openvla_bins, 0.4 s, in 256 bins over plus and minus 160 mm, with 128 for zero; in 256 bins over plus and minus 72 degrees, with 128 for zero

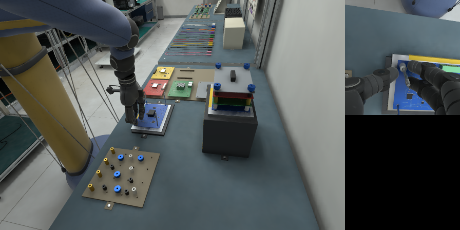R -150 14 781, 3 72 69, 15 -69 71, 12, tips 0 -18 176, 15 18 178, -15 16 178. Base. Camera 538, -7 -78 -62

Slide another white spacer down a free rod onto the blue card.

126 96 88 128 130 130 20 128 128 128 128 128 128 128 128 128 128 128 128
